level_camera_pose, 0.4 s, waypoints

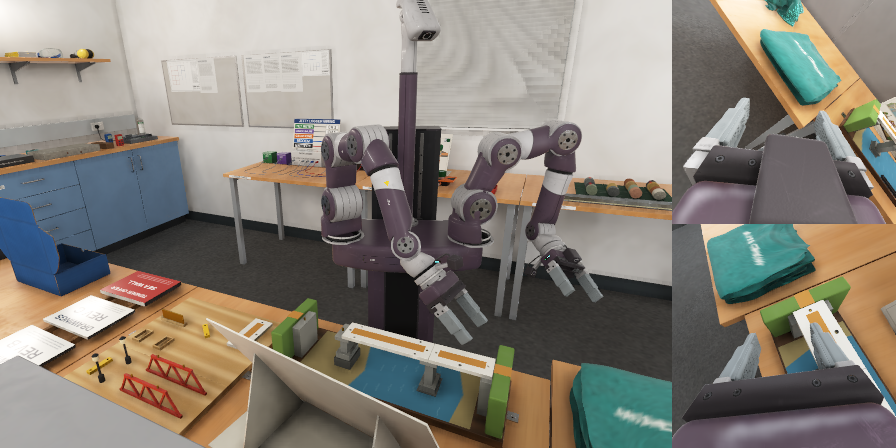R 274 518 735, 57 66 -49, -65 0 -76, 71. L 612 544 910, 10 41 -91, -90 -36 -26, 94. Base. Camera 651, -1 35 94, 100 3 0
R569630434557566451435500424071 L653636477510541409410464474094 B500500500

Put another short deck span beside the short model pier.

R532630441532575442412500452071 L653636477511541409410465474094
